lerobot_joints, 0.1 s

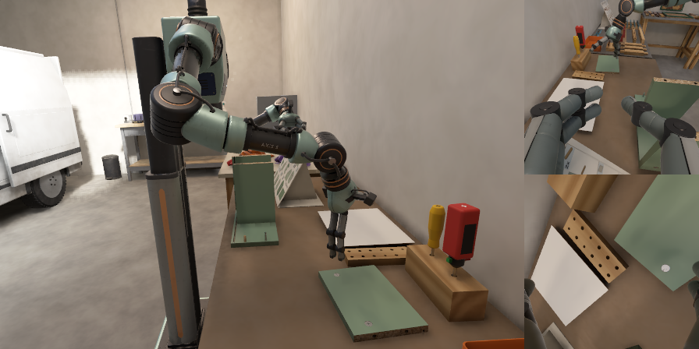R joints -17 57 95 70 -53 136, 442 -452 127, 38 24 -89, -66 -61 -45, 126, tips 0 -93 134, 12 91 135, -12 91 135. L joints -6 5 122 73 -95 26, 378 34 311, 5 -93 -38, -100 -5 -1, 22, tips 0 20 145, 12 -18 147, -12 -19 147. Torso joints 818. Base. Camera 179 -1131 458, 5 97 -25, 100 -7 -4
{"right_j1.pos": -16.9, "right_j2.pos": 56.5, "right_j3.pos": 95.1, "right_j4.pos": 70.5, "right_j5.pos": -52.6, "right_j6.pos": 136.2, "right_grip.pos": 100, "right_thumb_x.pos": 0.0, "right_thumb_y.pos": -92.6, "right_thumb_z.pos": 133.9, "right_index_x.pos": 11.5, "right_index_y.pos": 91.5, "right_index_z.pos": 135.0, "right_middle_x.pos": -11.5, "right_middle_y.pos": 91.4, "right_middle_z.pos": 135.3, "left_j1.pos": -5.5, "left_j2.pos": 4.6, "left_j3.pos": 121.8, "left_j4.pos": 72.9, "left_j5.pos": -94.7, "left_j6.pos": 25.9, "left_grip.pos": 17, "left_thumb_x.pos": 0.0, "left_thumb_y.pos": 19.9, "left_thumb_z.pos": 145.3, "left_index_x.pos": 11.5, "left_index_y.pos": -18.3, "left_index_z.pos": 146.7, "left_middle_x.pos": -11.5, "left_middle_y.pos": -19.5, "left_middle_z.pos": 147.1, "t1.pos": 818.3, "forward.pos": 0.0, "left.pos": 0.0, "turn_left.pos": 0.0}

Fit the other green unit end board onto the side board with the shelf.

{"right_j1.pos": -11.4, "right_j2.pos": 53.8, "right_j3.pos": 89.6, "right_j4.pos": 65.3, "right_j5.pos": -60.3, "right_j6.pos": 141.4, "right_grip.pos": 100, "right_thumb_x.pos": 0.0, "right_thumb_y.pos": -92.6, "right_thumb_z.pos": 134.4, "right_index_x.pos": 11.5, "right_index_y.pos": 91.7, "right_index_z.pos": 135.8, "right_middle_x.pos": -11.5, "right_middle_y.pos": 91.5, "right_middle_z.pos": 135.2, "left_j1.pos": -5.5, "left_j2.pos": 4.6, "left_j3.pos": 121.8, "left_j4.pos": 72.9, "left_j5.pos": -94.7, "left_j6.pos": 25.9, "left_grip.pos": 18, "left_thumb_x.pos": 0.0, "left_thumb_y.pos": 19.8, "left_thumb_z.pos": 144.6, "left_index_x.pos": 11.5, "left_index_y.pos": -18.6, "left_index_z.pos": 146.8, "left_middle_x.pos": -11.5, "left_middle_y.pos": -19.3, "left_middle_z.pos": 146.7, "t1.pos": 818.3, "forward.pos": -0.1, "left.pos": -0.2, "turn_left.pos": 0.0}
